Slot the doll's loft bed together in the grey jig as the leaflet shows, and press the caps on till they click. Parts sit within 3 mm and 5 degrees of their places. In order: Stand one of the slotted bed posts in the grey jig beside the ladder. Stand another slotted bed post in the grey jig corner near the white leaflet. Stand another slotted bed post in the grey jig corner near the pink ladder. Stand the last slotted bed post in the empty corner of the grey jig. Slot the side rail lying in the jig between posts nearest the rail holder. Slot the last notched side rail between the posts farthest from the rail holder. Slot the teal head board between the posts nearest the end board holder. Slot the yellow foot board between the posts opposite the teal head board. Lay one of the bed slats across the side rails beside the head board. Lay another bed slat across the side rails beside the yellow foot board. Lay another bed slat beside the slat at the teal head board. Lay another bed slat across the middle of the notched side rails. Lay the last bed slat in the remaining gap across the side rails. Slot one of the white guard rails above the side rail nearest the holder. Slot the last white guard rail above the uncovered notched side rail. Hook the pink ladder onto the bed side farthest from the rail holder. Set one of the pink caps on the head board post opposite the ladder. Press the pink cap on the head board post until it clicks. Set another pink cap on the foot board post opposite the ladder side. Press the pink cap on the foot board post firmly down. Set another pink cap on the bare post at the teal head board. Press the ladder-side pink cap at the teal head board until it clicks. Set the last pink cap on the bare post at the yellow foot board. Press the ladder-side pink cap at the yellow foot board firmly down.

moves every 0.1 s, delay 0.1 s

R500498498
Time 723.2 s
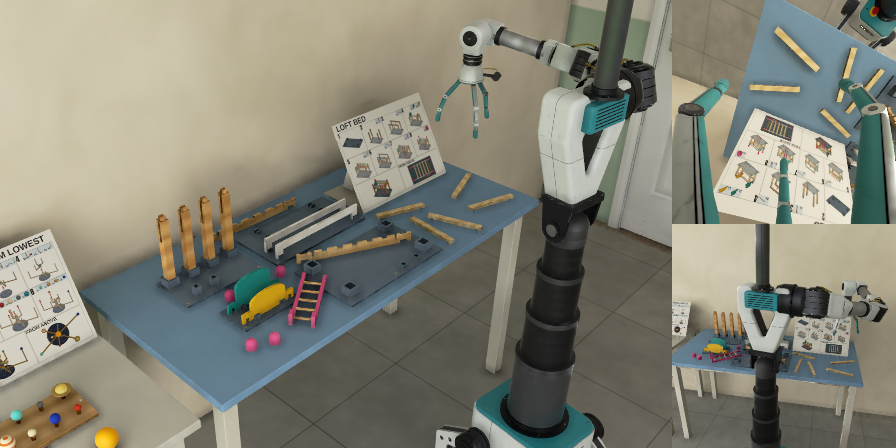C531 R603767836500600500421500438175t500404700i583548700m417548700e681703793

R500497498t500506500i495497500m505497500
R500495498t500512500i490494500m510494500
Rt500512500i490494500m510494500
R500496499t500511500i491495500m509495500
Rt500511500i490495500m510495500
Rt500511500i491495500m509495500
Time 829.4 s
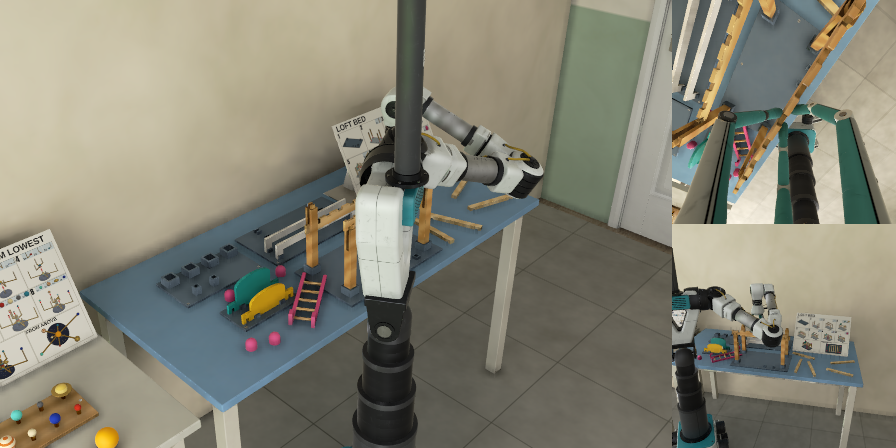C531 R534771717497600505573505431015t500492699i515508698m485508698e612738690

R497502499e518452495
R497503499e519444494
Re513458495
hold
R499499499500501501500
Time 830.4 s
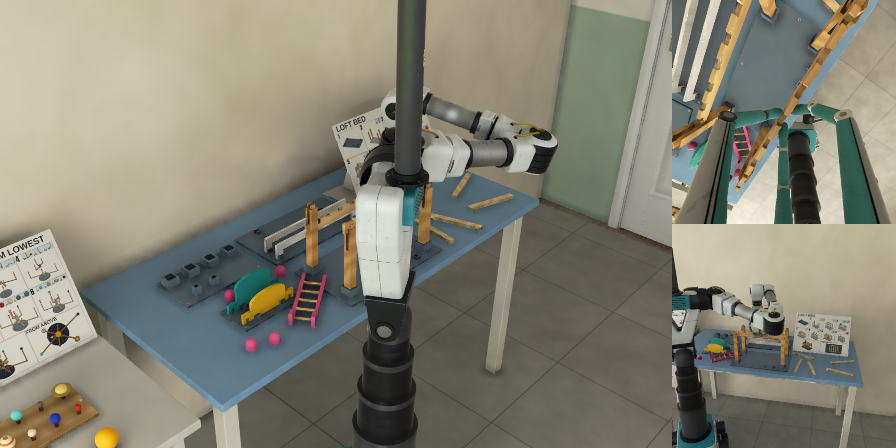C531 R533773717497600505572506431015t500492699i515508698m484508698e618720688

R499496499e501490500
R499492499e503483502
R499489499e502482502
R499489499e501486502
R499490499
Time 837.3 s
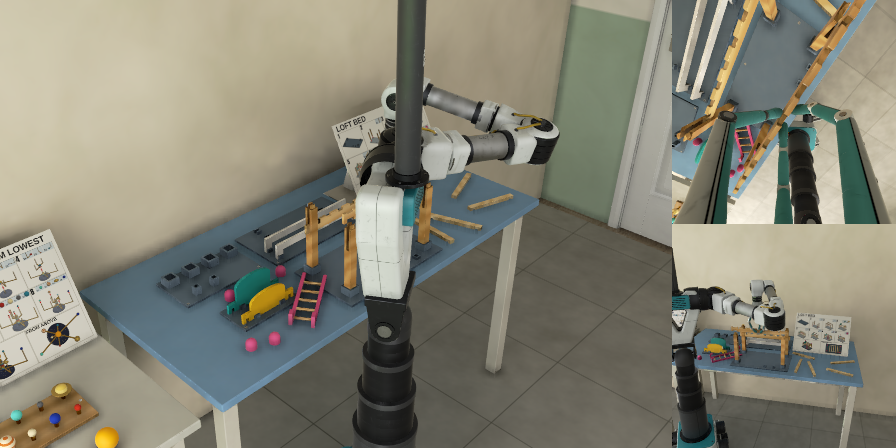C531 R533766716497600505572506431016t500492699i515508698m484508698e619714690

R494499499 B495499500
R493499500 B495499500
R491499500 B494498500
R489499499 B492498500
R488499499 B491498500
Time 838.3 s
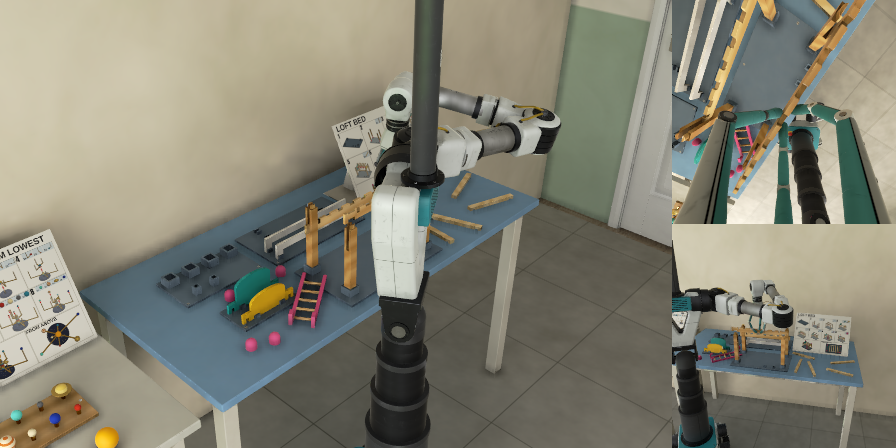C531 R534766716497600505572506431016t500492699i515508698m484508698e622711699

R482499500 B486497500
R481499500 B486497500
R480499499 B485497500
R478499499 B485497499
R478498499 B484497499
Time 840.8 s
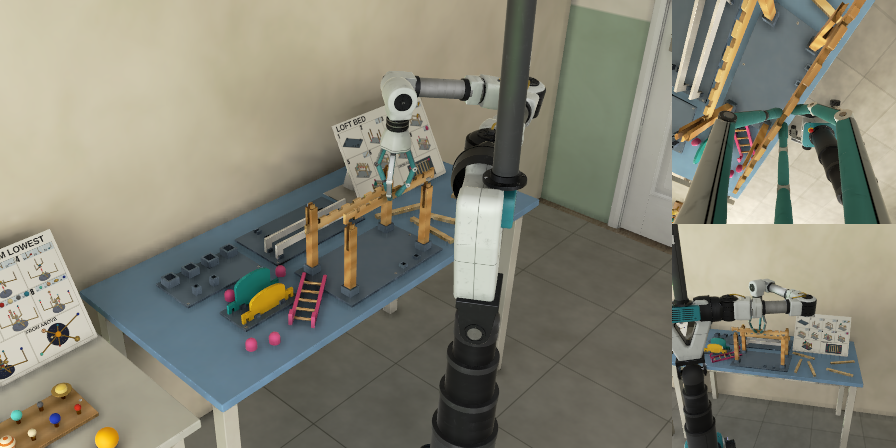C531 R534766717497600505572505431016t500492699i515508698m484508698e621704736

R487498499 B491498500
R489499499 B492498500
R491499499 B493498500
R492499499 B494498500
R493499499 B495499500
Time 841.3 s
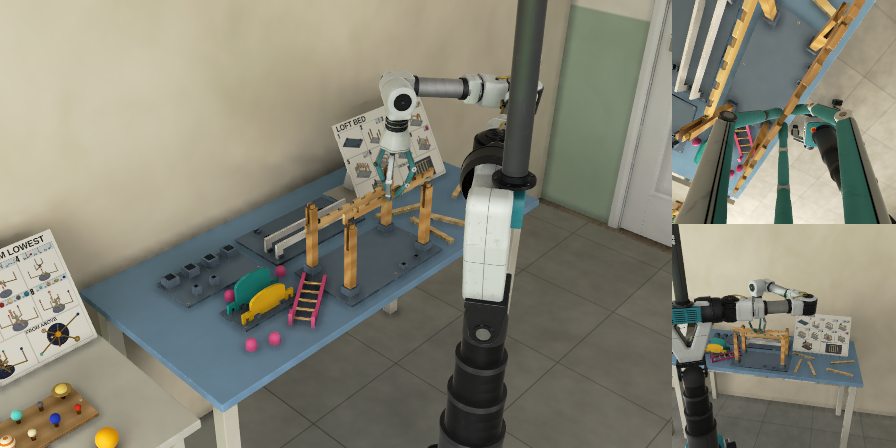C531 R533766717497600505572505431016t500492699i515508698m484508698e620704738

R494498498 B496499500
R496498498 B497500500
R498498498 B498500500
hold
hold
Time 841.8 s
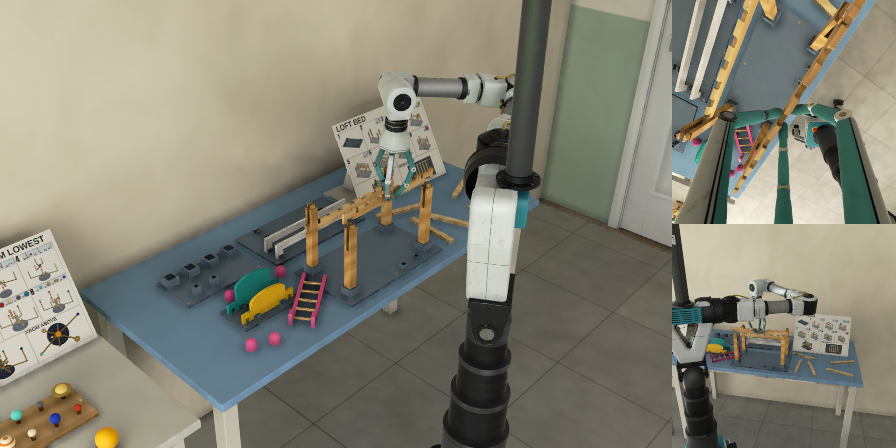C531 R533766716497600505572505431016t500492699i515508698m484508698e619704739

R500499499
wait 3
R502501499
R502503499
R503505498
R503506498
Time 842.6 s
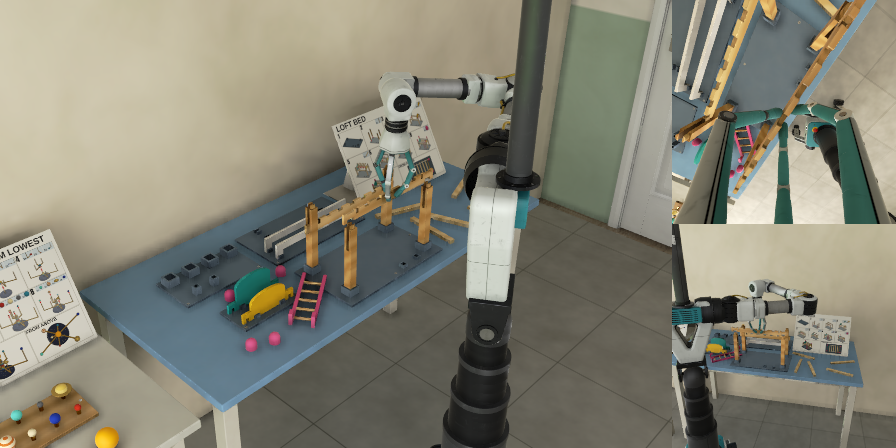C531 R533767717497600505572506431016t500492699i515508698m484508698e619704739

R503506498
R503505499
R502503499
hold
R501500498
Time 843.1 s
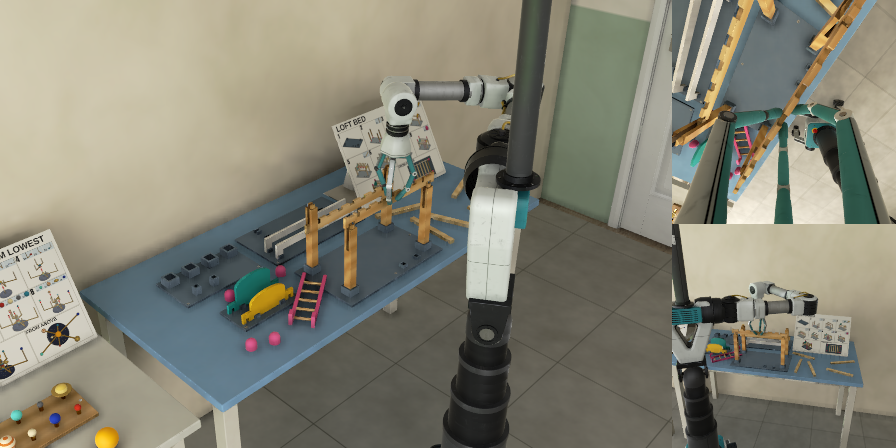C531 R534770717497600505572506431016t500492699i515508698m484508698e621704738

R501501498
R501502498
R501504498
R500505498
R500505499
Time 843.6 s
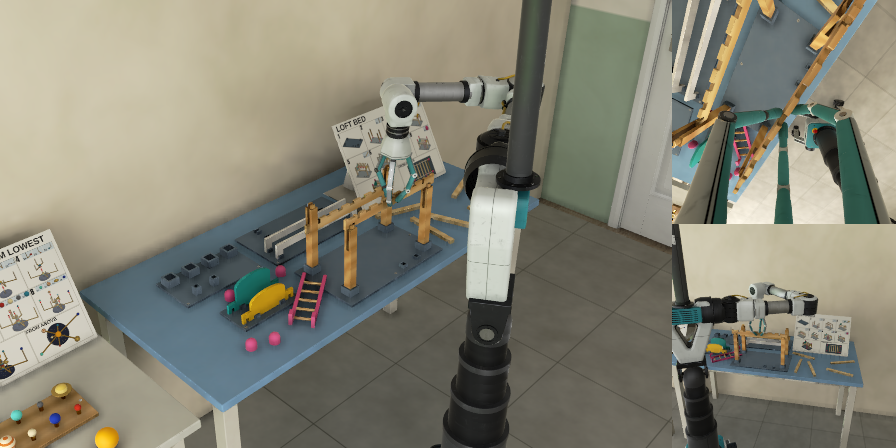C531 R534771717497600505572506431016t500492699i515508698m484508698e621704738

R500505499
R501504499
hold
hold
hold
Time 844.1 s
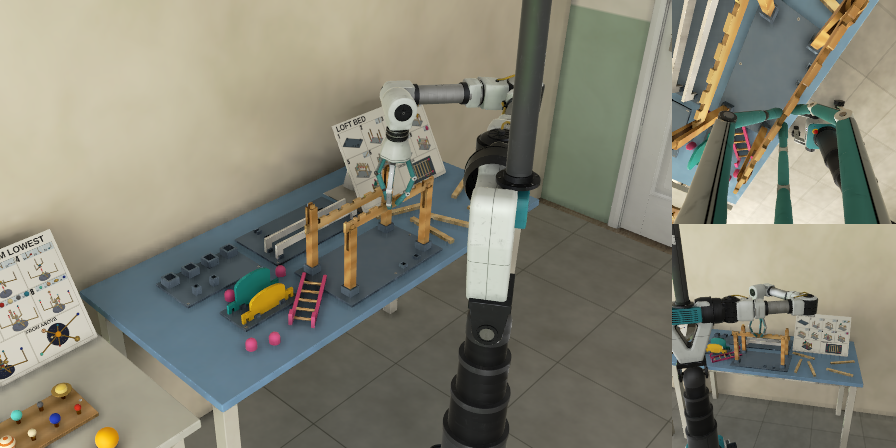C531 R534773717497600505572506431016t500492699i515508698m484508698e621704738

hold
R500499498
R500500498
R500501498
R501504499
R501509499
R501514499
R500519498
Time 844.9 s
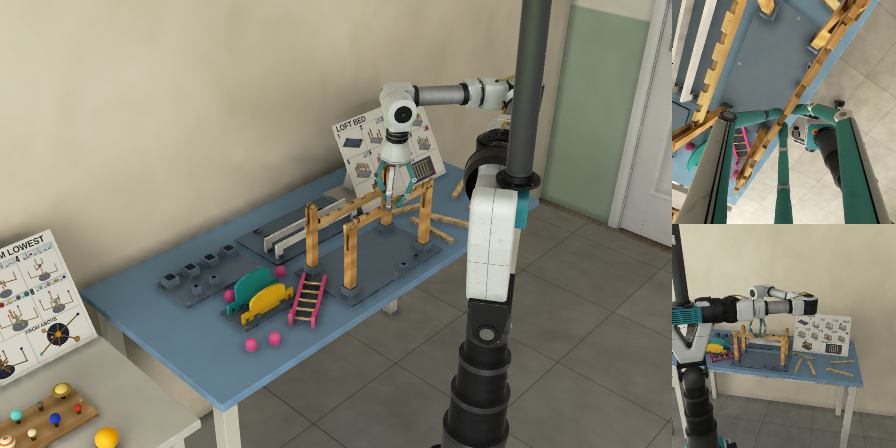C531 R534775717497600505572505431016t500492699i515508698m484508698e621704738

R500523498
R501525498
R501524499500500501500
R501522499
R501518499
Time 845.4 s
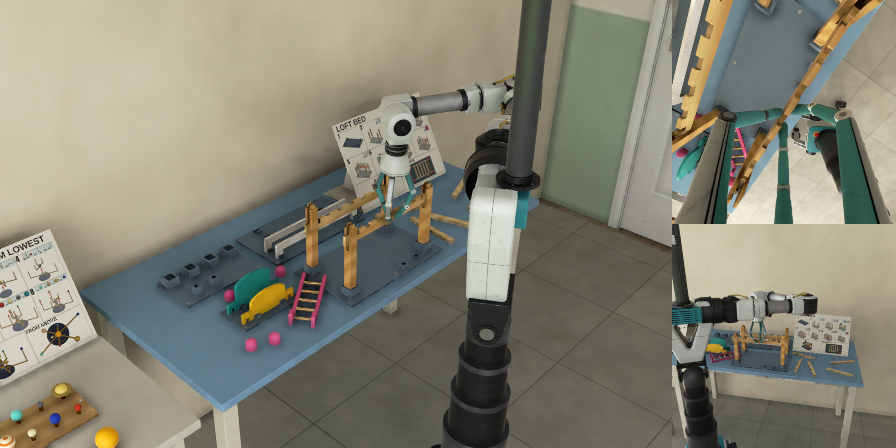C531 R534785717497600505572505431016t500492699i515508698m484508698e621704738

R500514498
R501510498
R500505498
R501502499
hold
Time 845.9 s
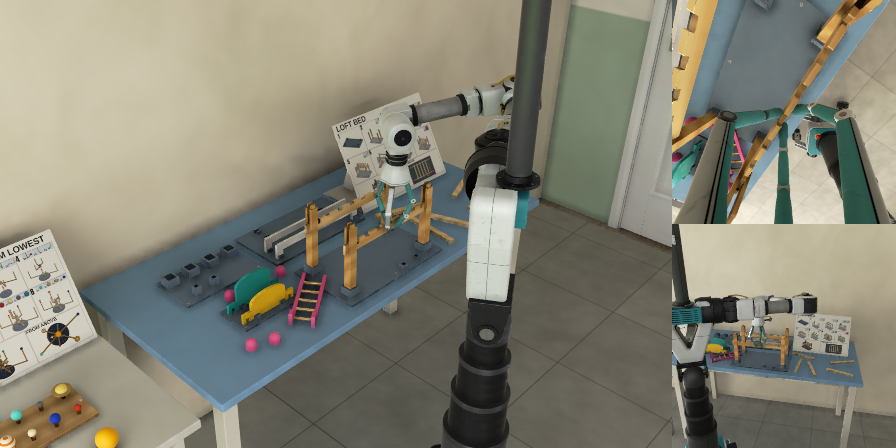C531 R534791716496600505572506431015t500492699i515508698m484508698e620704738

hold
Rt500506498i500501501m500501501
Rt500501500i500500501m500500501
Rt500499500i501500500m499500500
Rt500498500i502499499m498499499
Rt500498500i503500499
Rt500498500i503501500m497501500
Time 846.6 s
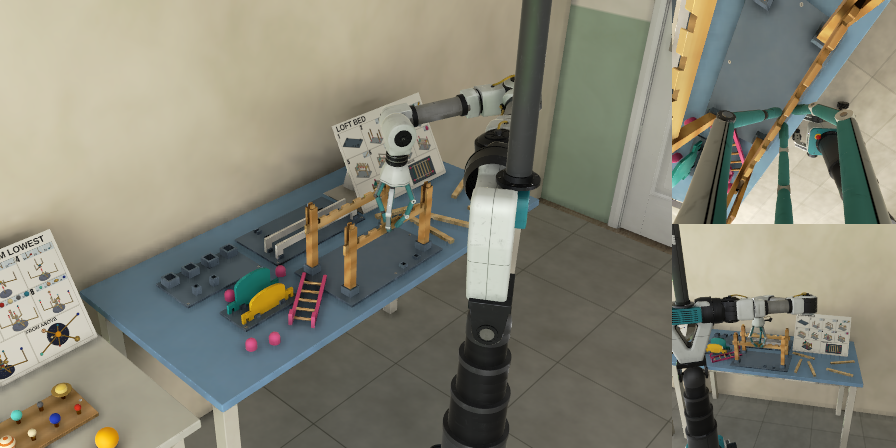C531 R534791717496600505572506431019t500490699i516509698m483509698e620704738

R500497498t500489500i507504500m493504500
R500494498t500484500i510506501m490507501
R500488498i507504501
R500483498t500493501i502502501m497502501
R496477497i499499500m501500500
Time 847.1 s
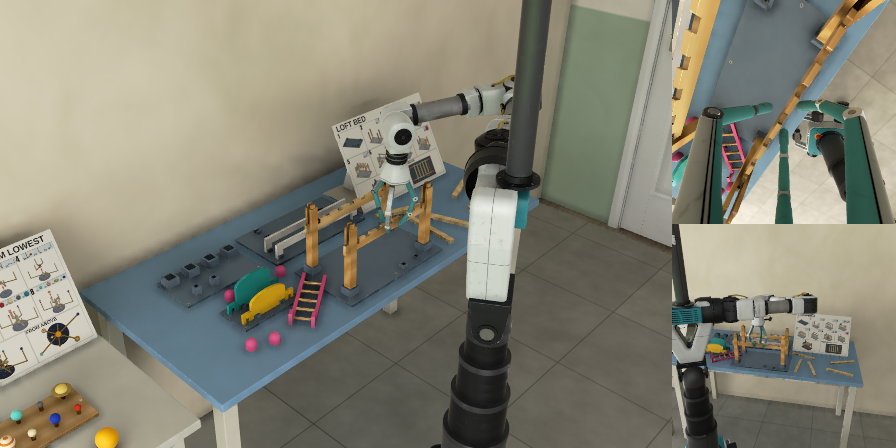C531 R534789717496600505572506431046t500473699i526515699m473515699e620703738

R489472494m503499500
R477468490m502499500
R465467485
R451467480500500499500
R441468476
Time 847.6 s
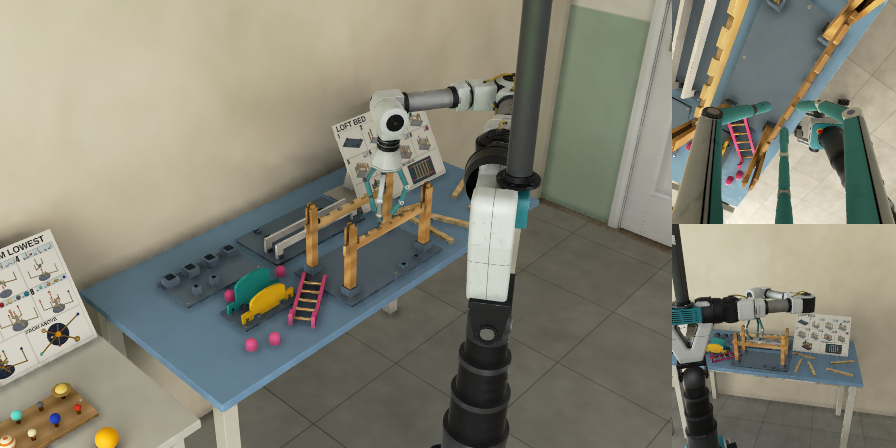C531 R526778714496600505572506431044t500471700i525514699m475514699e614704740

R432472472499500499500e418499509
R428476470e415496502
R426484469499501499500e416495496
R426493469e419497490
R426508468499501500500e422502484
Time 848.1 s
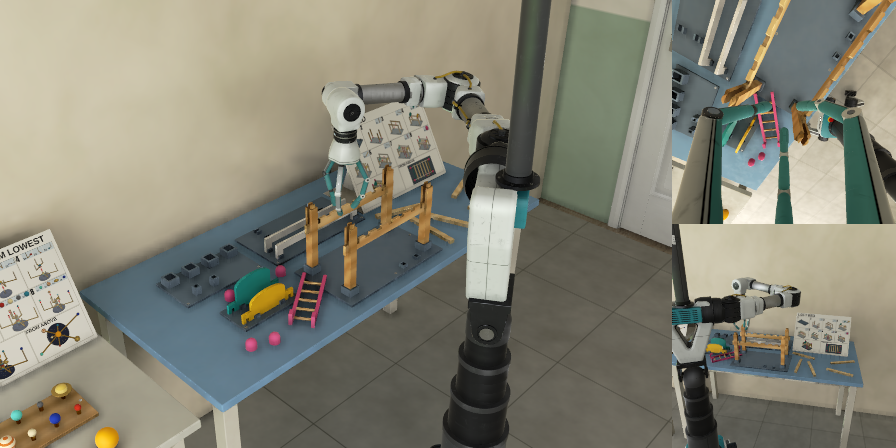C531 R497768703498600503572503430044t500471700i525514699m475514699e579703743

R425521469499500500500
R425534469
R425543470499500500500
R428549471
R432551472
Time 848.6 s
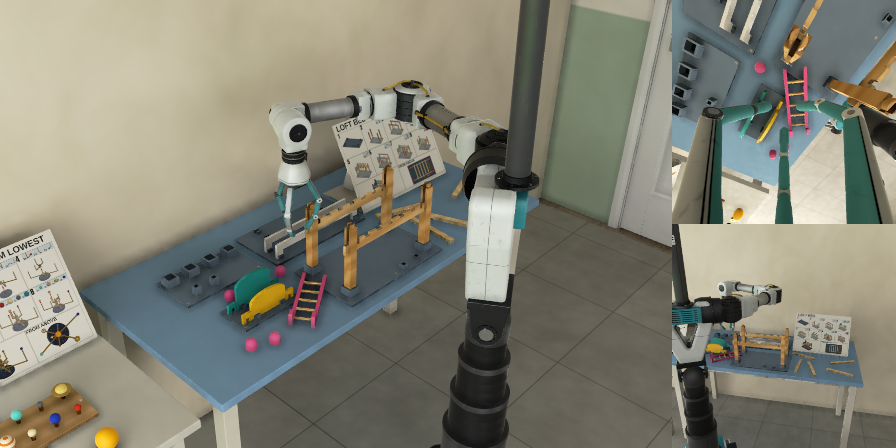C531 R466780690500600501571501430044t500471700i525514699m475514699e546706734

R440547475
R449540479499501501500
R461531484
R471523488
R481515492
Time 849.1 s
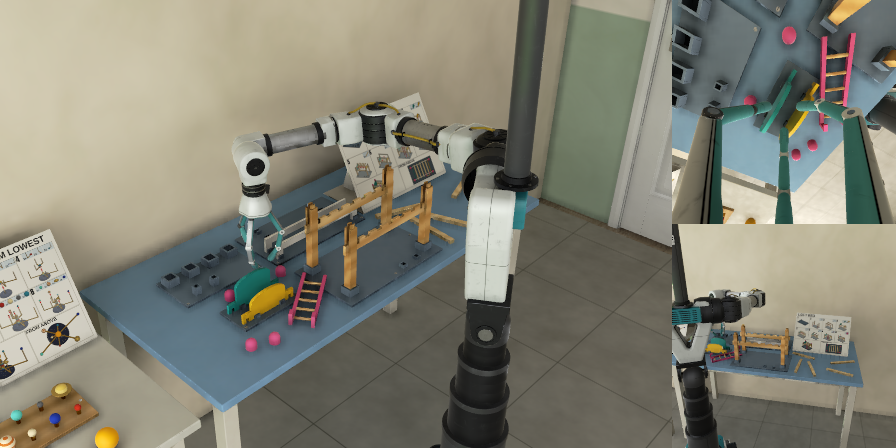C531 R443797682501600500571499429044t500471700i525514699m475514699e524715719

R489509495
R495504497
hold
hold
hold
hold
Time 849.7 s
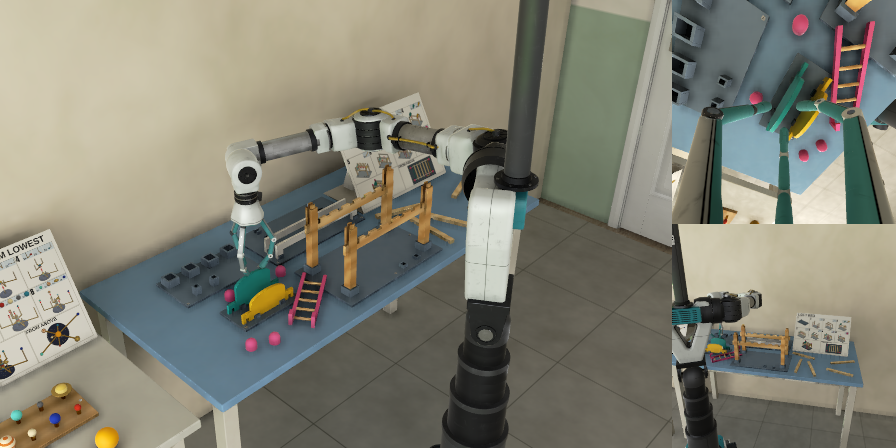C531 R439801680500600500571500429044t500471700i525514699m475514699e520717715

hold
R501498499
R502498499
hold
R502498499
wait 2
R501501499
R501505499
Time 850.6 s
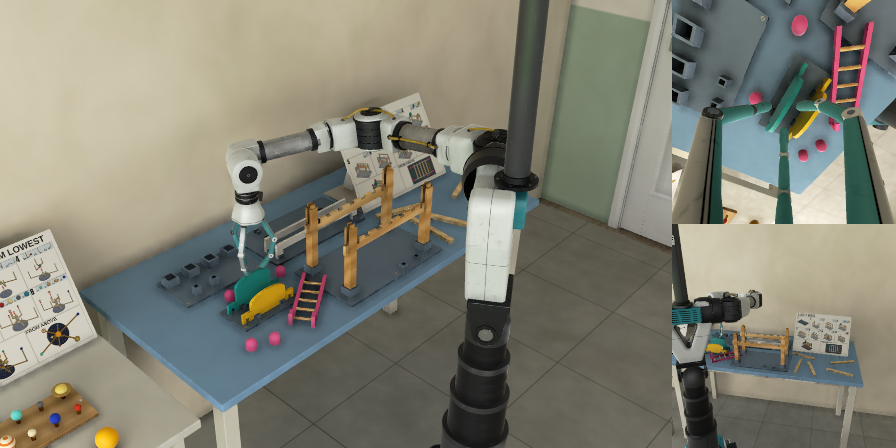C531 R439801680500600500571500429044t500471700i525514699m475514699e521717715

R501512499
R500518498
R500519498
R500516498
R501510499
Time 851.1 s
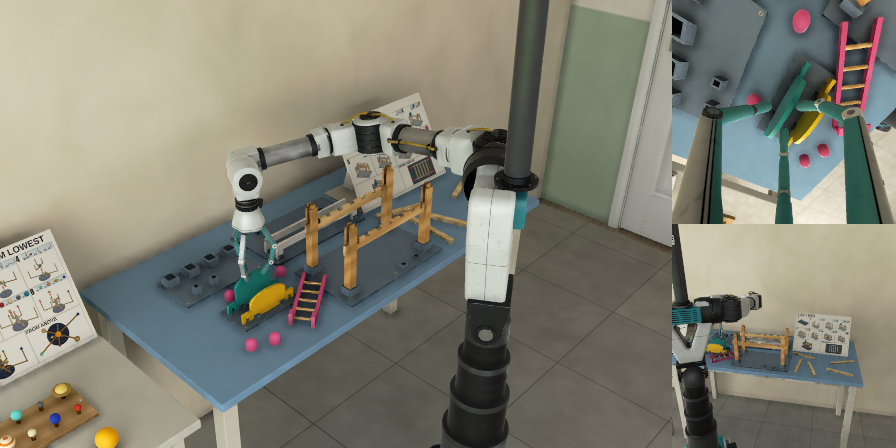C531 R439807680500600500571500429044t500471700i525514699m475514699e520720714

R501505499
R501502499
hold
hold
hold
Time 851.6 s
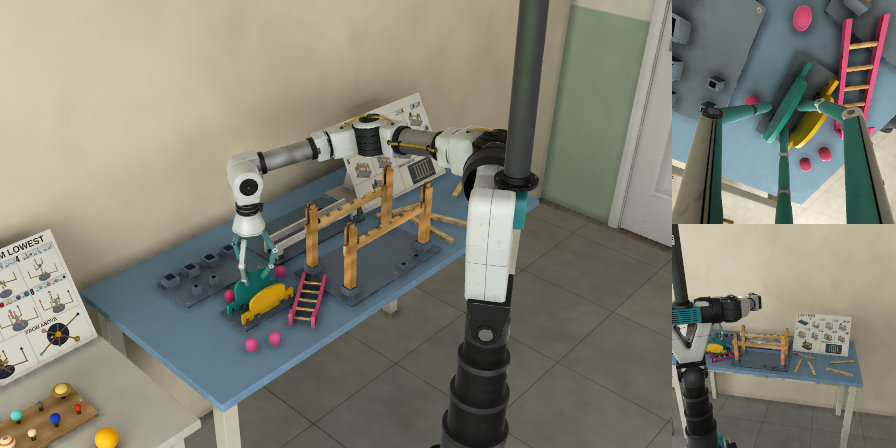C531 R439809680500600500571500429044t500471700i525514699m475514699e520721714

Rt500506501i494497501m506497501
Rt500510499
Rt500511498i494497500m506496500
Rt500511497i495497499m505497499
Rt500509498
Rt500508499
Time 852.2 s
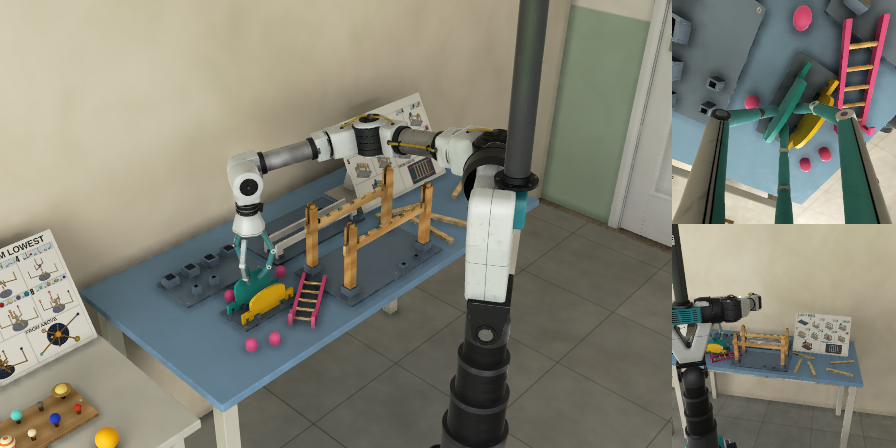C531 R439809680500600500571500429022t500486698i517510699m483510699e520721714

Rt500508499
Rt500508498
Rt500508498i498498501m501498501
Ri498497501m501496501
Ri497494500m501494500
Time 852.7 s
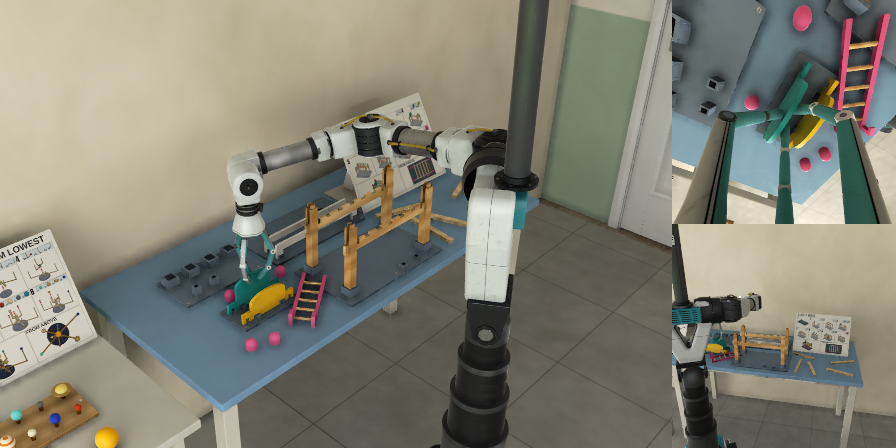C531 R439809680500600500571500429017t500494697i516511700m484511700e520721714

Ri497492499m501492499
Ri497491498m502491498
Ri498491497m501491497
R500496499
R501492499
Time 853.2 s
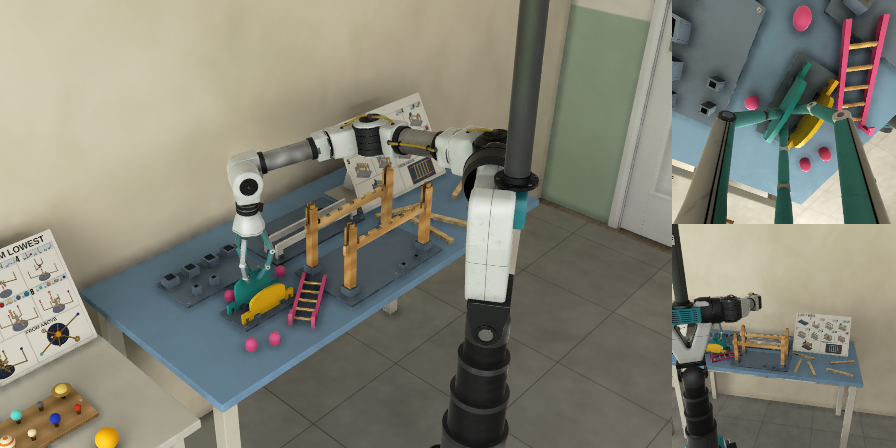C531 R439809680500600500571500429016t500492698i515508700m484508700e520721714

R501482499
R501471498
R501459498
R501448498e500475504
R503439500500498500500
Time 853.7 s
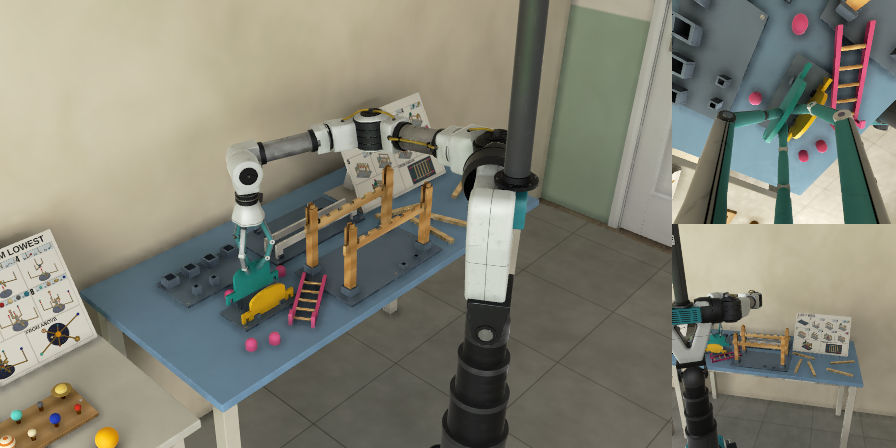C531 R439800680500600500571500429016t500491698i515508699m484508699e521718715

R508432502500494500500
R518430507500487500500
R530428512500477499500
R544429518501467499500
R556432523501457499500
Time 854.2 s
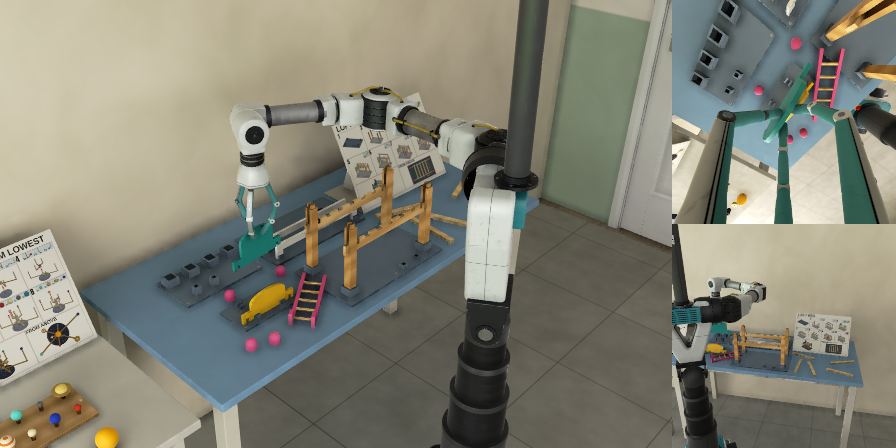C531 R445772683499600500582501443016t500491698i515508699m484508699e525705720

R565438527501450499500
R571446531500445499500
R573455532500443498500
R572465531500443498500
R566475528500448498500
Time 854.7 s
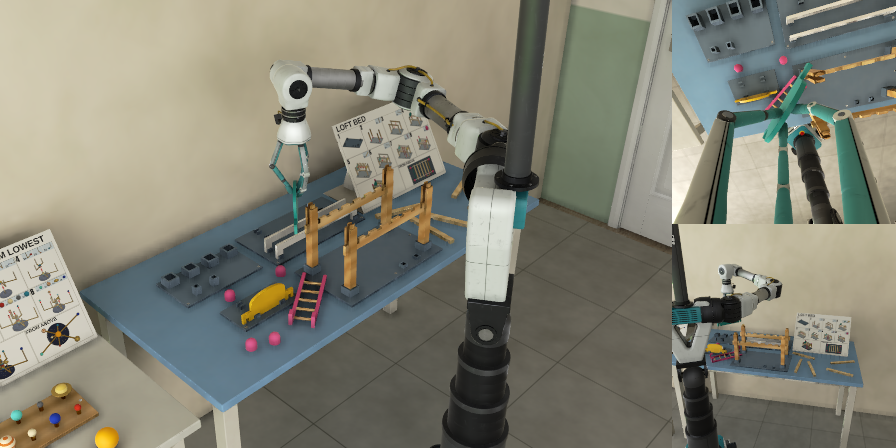C531 R472749695499600501599501512016t500491698i515508699m484508699e546697734

R558485524500454498500e555501518
R547493519500463498500e546501513
R537500514501471498500
R526508509501479499500
R516517505500487499500
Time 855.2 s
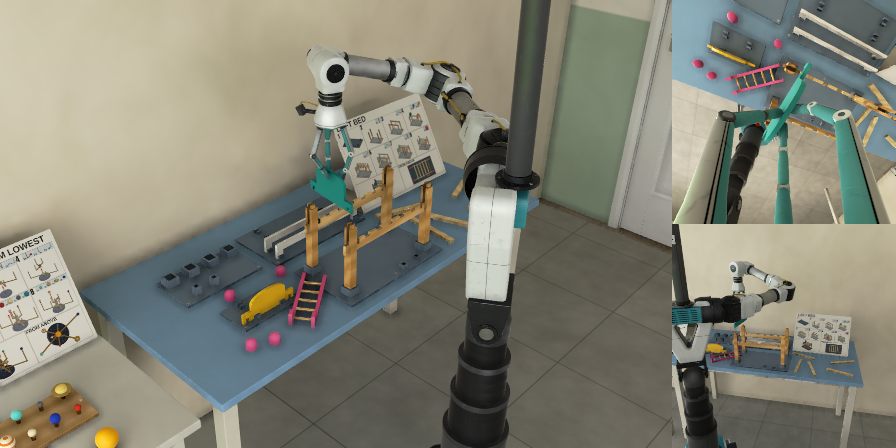C531 R493745704500600501577499564016t500491698i515508699m484508699e568697741

R509527503500493499500
R505535501
R502537499
R501535498
R501529498
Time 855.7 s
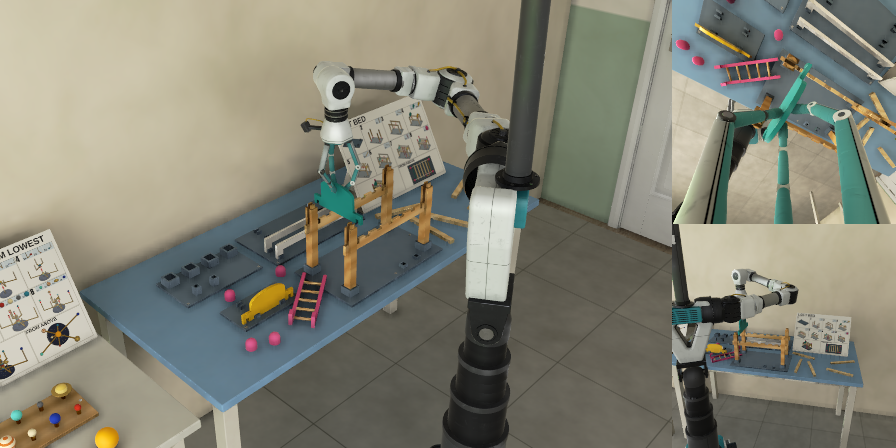C531 R496757706501600501571498571016t500491698i515508699m484508699e574700743

R501522499
R501515499500500501500
R501509499
R501505498
hold
